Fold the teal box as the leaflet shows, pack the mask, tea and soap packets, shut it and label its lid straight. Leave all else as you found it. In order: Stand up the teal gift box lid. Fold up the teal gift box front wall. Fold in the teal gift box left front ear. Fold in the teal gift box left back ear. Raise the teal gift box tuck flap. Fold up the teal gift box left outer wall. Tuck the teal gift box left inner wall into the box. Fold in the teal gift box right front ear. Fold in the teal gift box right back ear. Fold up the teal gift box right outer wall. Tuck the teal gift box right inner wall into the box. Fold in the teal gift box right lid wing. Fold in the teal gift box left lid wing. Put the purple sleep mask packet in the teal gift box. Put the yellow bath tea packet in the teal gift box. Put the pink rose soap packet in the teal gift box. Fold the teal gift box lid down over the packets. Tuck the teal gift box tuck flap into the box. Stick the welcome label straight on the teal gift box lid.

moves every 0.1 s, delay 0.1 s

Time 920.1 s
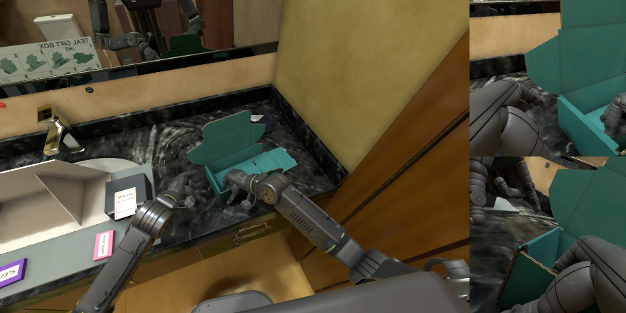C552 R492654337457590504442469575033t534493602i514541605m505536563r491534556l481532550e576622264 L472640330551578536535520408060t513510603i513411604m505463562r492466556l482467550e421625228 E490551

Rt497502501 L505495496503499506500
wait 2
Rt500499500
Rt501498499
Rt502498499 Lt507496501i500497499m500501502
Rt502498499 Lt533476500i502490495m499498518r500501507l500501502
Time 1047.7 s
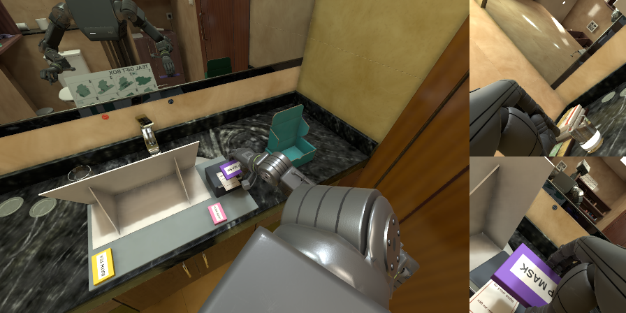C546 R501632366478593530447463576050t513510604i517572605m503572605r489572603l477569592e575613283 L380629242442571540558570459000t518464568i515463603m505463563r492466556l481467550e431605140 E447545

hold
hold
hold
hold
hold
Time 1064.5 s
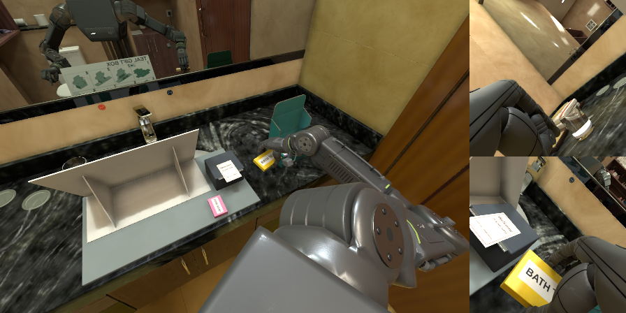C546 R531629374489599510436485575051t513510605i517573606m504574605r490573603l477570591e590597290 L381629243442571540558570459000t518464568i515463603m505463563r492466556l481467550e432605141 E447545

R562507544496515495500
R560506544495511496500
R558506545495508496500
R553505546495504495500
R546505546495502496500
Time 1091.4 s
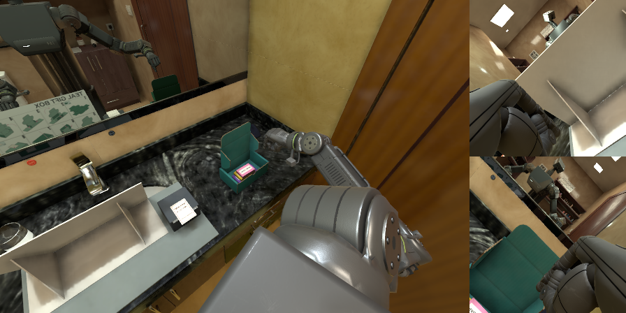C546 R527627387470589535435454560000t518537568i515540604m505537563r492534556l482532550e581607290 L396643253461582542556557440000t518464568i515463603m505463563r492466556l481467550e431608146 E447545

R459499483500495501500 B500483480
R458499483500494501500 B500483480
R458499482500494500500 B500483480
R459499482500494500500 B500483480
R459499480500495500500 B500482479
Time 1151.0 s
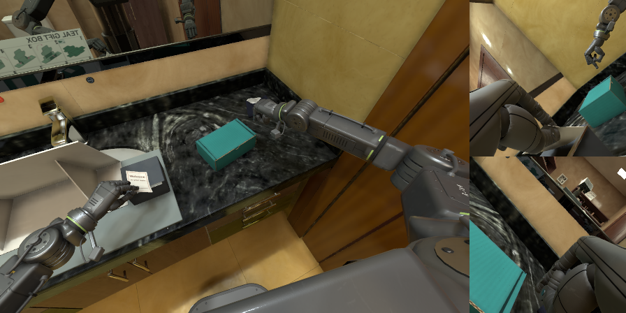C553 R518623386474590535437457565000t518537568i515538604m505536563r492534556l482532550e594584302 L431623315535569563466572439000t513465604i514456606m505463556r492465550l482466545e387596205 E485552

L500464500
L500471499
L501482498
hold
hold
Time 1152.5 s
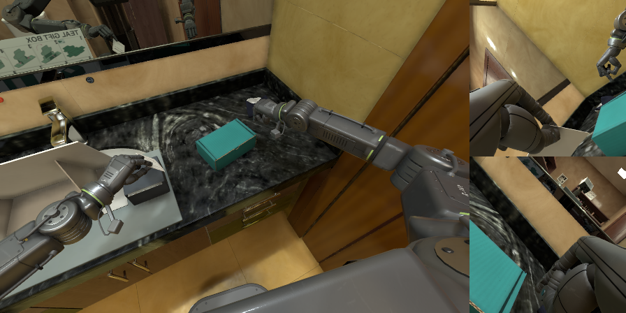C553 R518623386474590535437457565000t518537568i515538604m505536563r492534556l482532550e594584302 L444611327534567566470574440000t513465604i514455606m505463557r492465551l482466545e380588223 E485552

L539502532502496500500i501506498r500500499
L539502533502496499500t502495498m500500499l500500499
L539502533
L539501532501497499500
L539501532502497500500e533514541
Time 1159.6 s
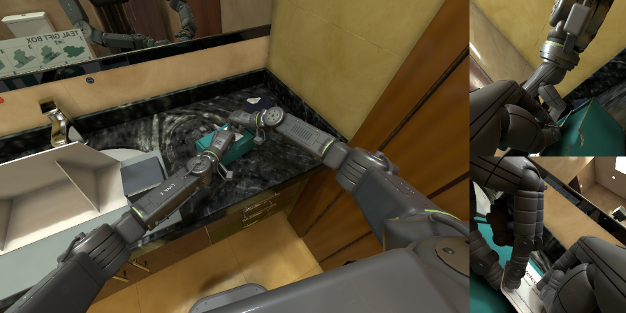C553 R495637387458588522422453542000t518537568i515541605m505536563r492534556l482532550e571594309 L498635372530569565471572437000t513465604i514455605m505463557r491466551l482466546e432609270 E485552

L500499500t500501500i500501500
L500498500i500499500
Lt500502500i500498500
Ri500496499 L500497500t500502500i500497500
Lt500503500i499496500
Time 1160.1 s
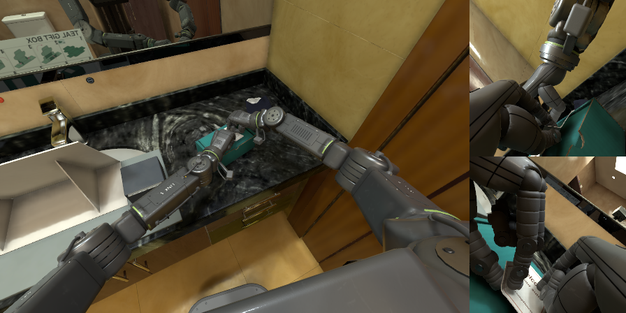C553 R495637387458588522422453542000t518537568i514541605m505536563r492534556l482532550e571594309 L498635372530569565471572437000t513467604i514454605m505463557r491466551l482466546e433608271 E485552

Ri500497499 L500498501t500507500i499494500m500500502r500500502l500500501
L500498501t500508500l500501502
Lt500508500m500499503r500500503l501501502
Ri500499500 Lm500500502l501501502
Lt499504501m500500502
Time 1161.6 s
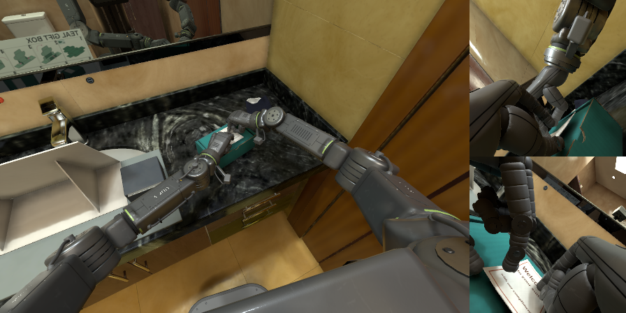C553 R495637387458588522422453542000t518537568i514541605m505536563r492534556l482532550e571594309 L496634367530569566471572437007t513474605i513448605m505463562r491466555l482467550e428608269 E485552

L487488473
Ri500497499 L485483469
L483474464
L482467461
L481462458e457479486
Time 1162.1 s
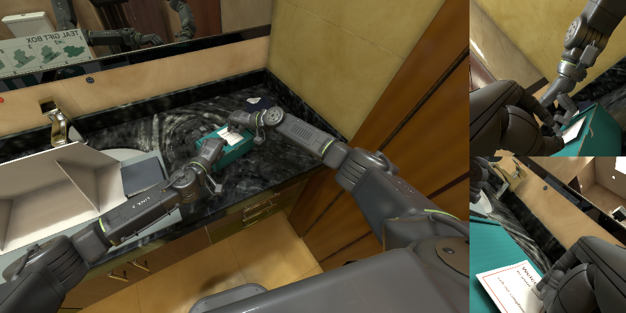C553 R495637387458588522422453542000t518537568i514540605m505536563r492534556l482532550e571594309 L490627355530569566471572437006t513474605i513448605m505463562r491467556l482468550e415606264 E485552

L481461459
L486471470
hold
hold
hold
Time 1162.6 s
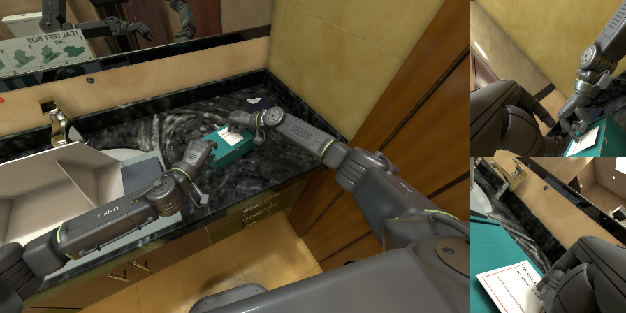C553 R495637387458588522422453542000t518537568i514540605m505536563r492534556l482532550e571594309 L484615342530569565471572437006t513474605i513448605m505463562r491467556l482468550e401599259 E485552

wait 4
L500500500
hold
hold
R497498498498506496500 Lt500505500i500495500
R493494496496512493500e511469515 Lt500510500i500489500
R490492496494514490500 Lt500515500i500484500
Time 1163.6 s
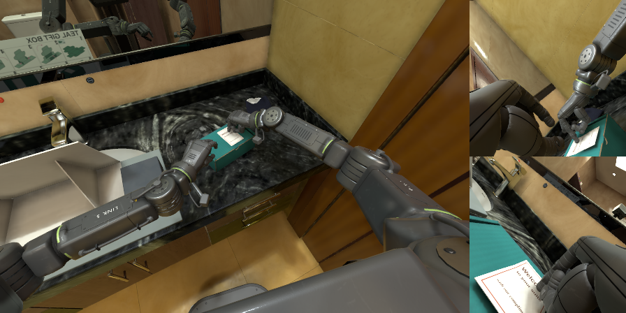C553 R495637387461590522423456545000t518537568i515539604m505536563r492534556l482532550e572593309 L484615342530569565471572437009t513476605i513446605m505463562r491467556l482468550e400599258 E485552

R490491498493512490500 Lt500518500i499482500
R492494501492508489500i500501500 Lt500514500i500486500
R492498504492505489500i500502501 Li500492500
R495503504494503492500i500501500
R497506502497501495500
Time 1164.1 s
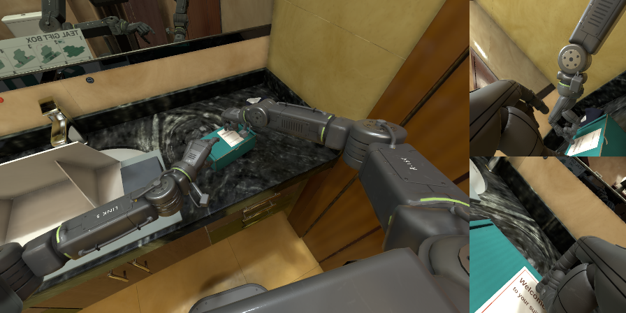C553 R491636387479596516424473559000t518537568i515539604m505536563r492534556l482532550e571580316 L484615342530569565471572437039t513496605i513425606m505463562r491467556l482468550e401599258 E485552

R502505497i500501500
R505502492e505498499
R508502488i499504501e511497498
R509502487i499502501
R509502488
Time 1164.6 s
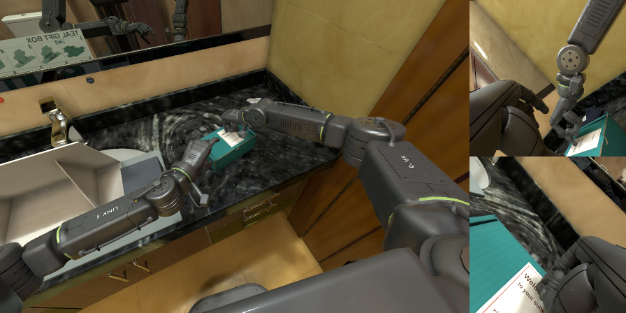C553 R493637386482597515424476560000t518537568i515540604m505536563r492534556l482532550e570578317 L484615342530569565471572437040t513497605i513425606m505463562r491467556l482468550e401599258 E485552

R509502488499500500500i500501500
R510502487i500498499
R510502487i500498499
R510502487i501493498
R509502487i501495499
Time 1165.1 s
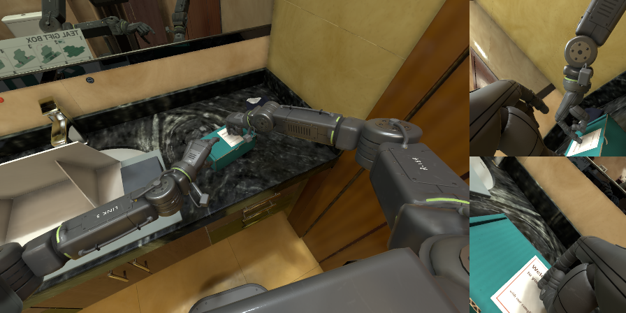C553 R496637381481597515424476560000t518537568i514544606m505536563r492534556l482532550e576578315 L484615342530569565471572437040t513497605i513425606m505463562r491467556l482468550e401599258 E485552

R509502487i501494498
R509501487
R509501488
R509501488
R509501488i500499500
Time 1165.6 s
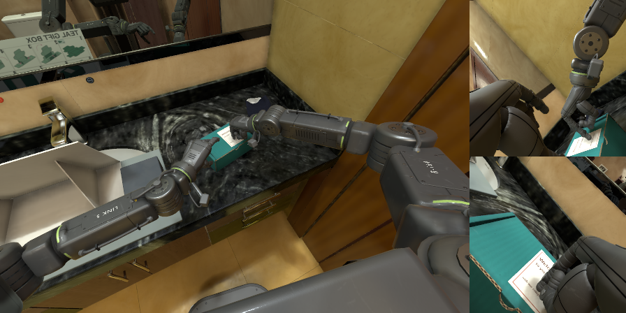C553 R500637377482597515424476560000t518537568i515540604m505536563r492534556l482532550e582578313 L484615342530569565471572437040t513497605i513425606m505463562r491467556l482468550e401599258 E485552

R508501488
R506501490
Ri500497499
hold
hold
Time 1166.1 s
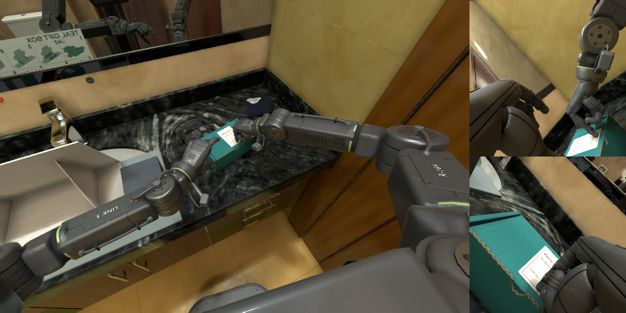C553 R503637374482597515424476560000t518537568i514540604m505536563r492534556l482532550e586578311 L484615342530569565471572437040t513497605i513425606m505463562r491467556l482468550e400599258 E485552

hold
R500490498
R502481497501501501500
R510471493503502503500i500501500
R519469487506505506500
R529468480508507509500
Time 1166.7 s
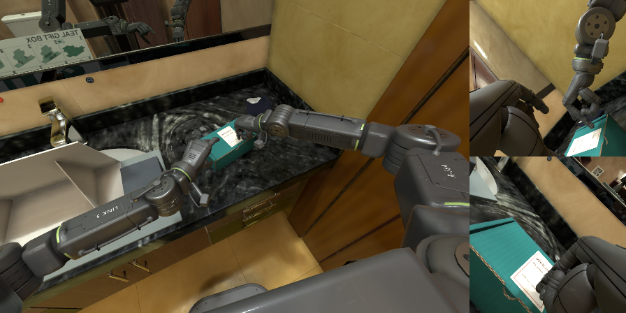C553 R505631372480597517425474561000t518537568i515538604m505536563r492534556l482532550e588577309 L484615342530569565471572437040t513497605i513425606m505463562r491467556l482468550e401599258 E485552

R536468476510509511500
R540467474512510512500i500501500
R539468474512510512500
R527477481508507509500
Ri500501500
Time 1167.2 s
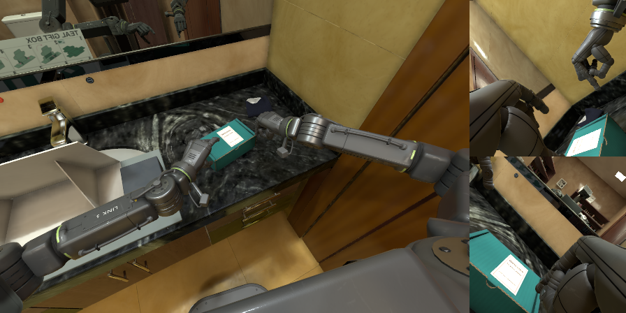C553 R519617364469589534440454565000t518537568i515537604m505536563r492534556l482532550e606576294 L484615342530569565471572437040t513497605i513425606m505463562r491467556l482468550e400599258 E485552

R504496496
R500499498501500500500
Ri500501500
hold
L500499498
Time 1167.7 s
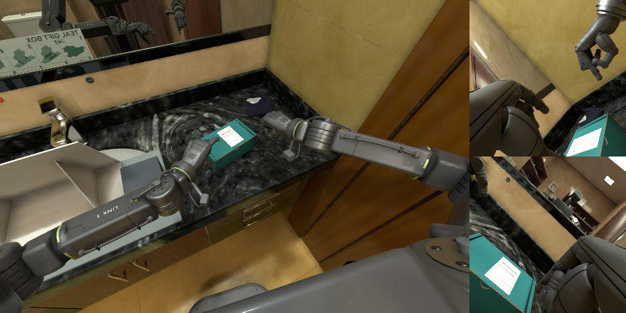C553 R521615362467587537442450565000t518537568i515537603m505536563r492534556l482532550e610576289 L484615342530569565471572437040t513497605i513425606m505463562r491467556l482468550e400599258 E485552

Rt500501501i499503501
R499500499t499500512i498516504m500501509r500499504l500500501
Rt497486531i498534505m499508527r499501520l500498512
Rt496463535i501541502m498532540r498523542l499509532
Rt496454523i503534498m498551532r497546542l496537539
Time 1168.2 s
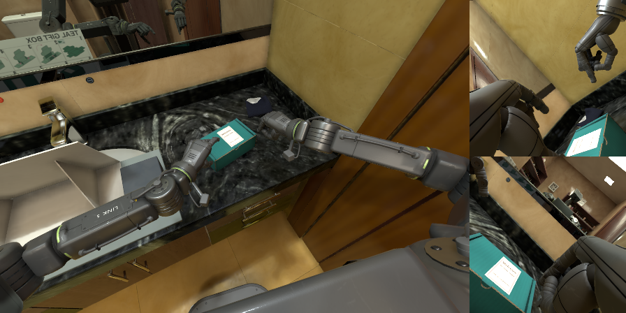C553 R521616362467587537442450565003t516532588i513557608m504538580r491532568l482530557e610576289 L484615342530569565471572437040t513497605i513425606m505463562r491467556l482468550e400599258 E485552

Rt498466508i504524496m499546516r499554525l495556523
Rt499482499i503513497m500526503r500533507l497544506
Rm500509500r500515499l499522496
Rr500507499l500507497
Rl499505497
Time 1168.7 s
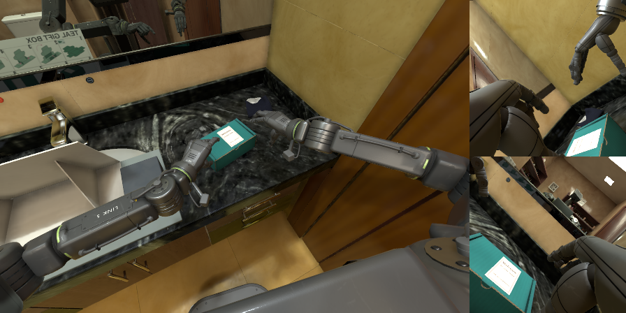C553 R521616362467587537442450565081t513490604i518588605m503589606r490585603l477584588e610576289 L484615342530569565471572437040t513497605i513425606m505463562r491467556l482468550e400599258 E485552

Rl499504498
hold
hold
hold
hold
hold
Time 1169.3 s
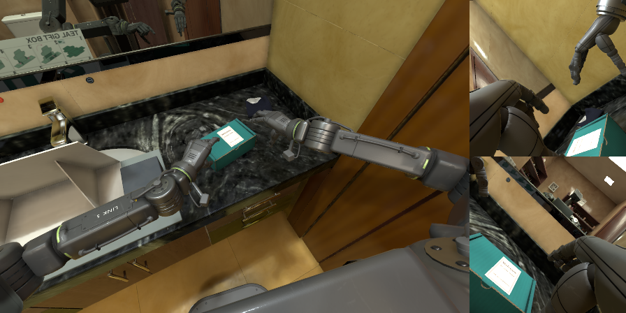C553 R521616362467587537442450565081t513490603i518589604m503589606r490590603l476588586e610576289 L484615342530569565471572437040t513497605i513425606m505463562r491467556l482468550e400599258 E485552

hold
hold
hold
hold
hold
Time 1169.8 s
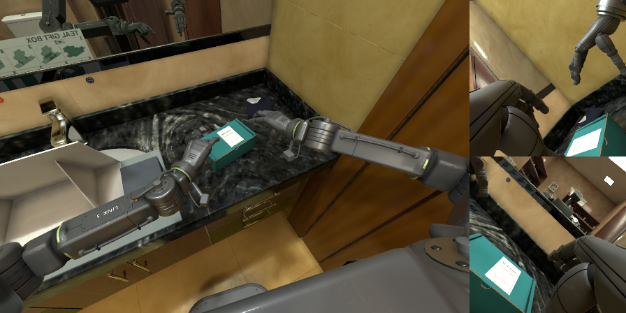C553 R521616362467587537442450565081t513490603i518589604m503589606r490590603l476588586e610576289 L484615342530569565471572437040t513497605i513425606m505463562r491467556l482468550e400599258 E485552

done
